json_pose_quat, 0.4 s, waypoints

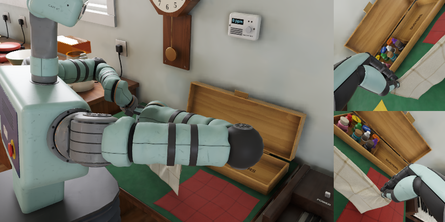R 389 -119 156, 0 0 -100, 100 3 0, 0, tips 11 35 104, 18 38 104, 4 42 106. L 385 82 155, 0 0 -100, -100 -3 0, 0, tips 14 -29 103, 18 -41 105, 4 -35 104. Base. Camera -119 -782 733, 51 73 -45, 82 -57 0
{"right": {"position": [0.389, -0.119, 0.156], "rotation": [0.001, -0.695, -0.719, -0.001], "gripper": 0.000, "thumb": [0.011, 0.035, 0.104], "index": [0.018, 0.038, 0.104], "middle": [0.004, 0.042, 0.106]}, "left": {"position": [0.385, 0.082, 0.155], "rotation": [0.001, 0.718, -0.696, 0.002], "gripper": 0.000, "thumb": [0.014, -0.029, 0.103], "index": [0.018, -0.041, 0.105], "middle": [0.004, -0.035, 0.104]}, "base": [0.000, 0.000, 0.000]}

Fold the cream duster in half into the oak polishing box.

{"right": {"rotation": [0.000, -0.696, -0.718, 0.000], "gripper": 0.001, "thumb": [0.017, 0.067, 0.086], "index": [0.014, 0.018, 0.092], "middle": [0.005, 0.030, 0.099]}, "left": {"thumb": [0.017, -0.059, 0.089], "index": [0.015, -0.018, 0.091], "middle": [0.004, -0.028, 0.099]}, "base": [0.000, 0.000, -0.007]}
